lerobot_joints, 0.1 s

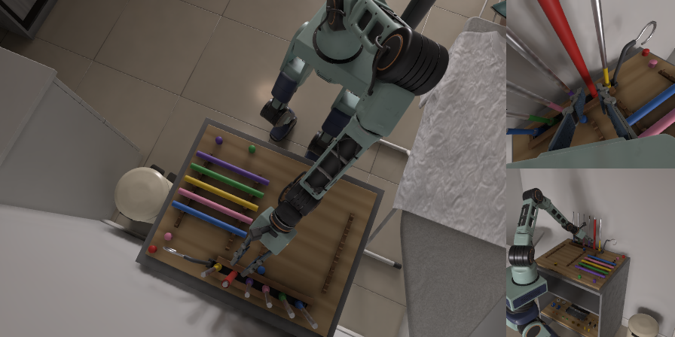R joints -44 47 -30 103 38 -11 0, 704 156 138, 76 -8 -64, -14 -99 -3, 28. Torso joints 394. Base. Camera 647 159 1100, -17 -14 -97, -60 80 -1
{"j1.pos": -43.8, "j2.pos": 47.2, "j3.pos": -29.6, "j4.pos": 103.0, "j5.pos": 37.5, "j6.pos": -10.9, "j7.pos": 0.4, "grip.pos": 20, "t1.pos": 393.7, "forward.pos": 0.0, "left.pos": 0.0, "turn_left.pos": 0.0}

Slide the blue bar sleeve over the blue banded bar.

{"j1.pos": -43.0, "j2.pos": 45.4, "j3.pos": -32.1, "j4.pos": 100.8, "j5.pos": 41.7, "j6.pos": 2.8, "j7.pos": 2.6, "grip.pos": 20, "t1.pos": 393.7, "forward.pos": 0.0, "left.pos": -0.2, "turn_left.pos": 0.0}
